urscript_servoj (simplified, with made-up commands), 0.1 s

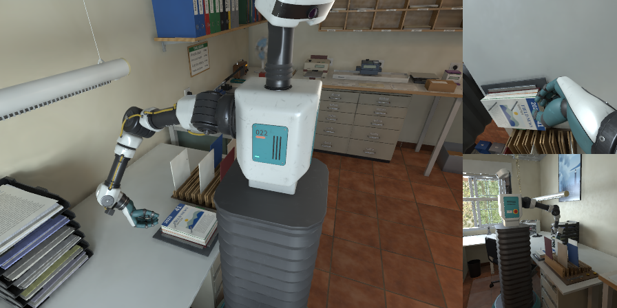R joints -51 71 76 113 -67 15, -3 -492 90, -52 80 -30, 26 -19 -95, 15, tips 15 32 124, 21 63 125, 4 61 125, -13 62 121, -27 63 109. Torso joints 439. Base. Camera 620 105 864, -80 -31 -51, -34 94 -4
servoj([-0.8842, 1.2328, 1.3350, 1.9705, -1.1682, 0.2673])
rq_move(215)
set_thumb([0.015, 0.032, 0.124])
set_index([0.021, 0.063, 0.125])
set_middle([0.004, 0.061, 0.125])
set_ring([-0.013, 0.062, 0.121])
set_little([-0.027, 0.063, 0.109])
set_torso([0.439])
set_base([0.000, 0.000, 0.0000])

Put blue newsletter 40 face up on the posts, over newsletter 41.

servoj([-0.8419, 1.2814, 1.4234, 2.0074, -1.2025, 0.1391])
rq_move(219)
set_index([0.021, 0.062, 0.126])
set_base([0.000, 0.000, -0.0001])
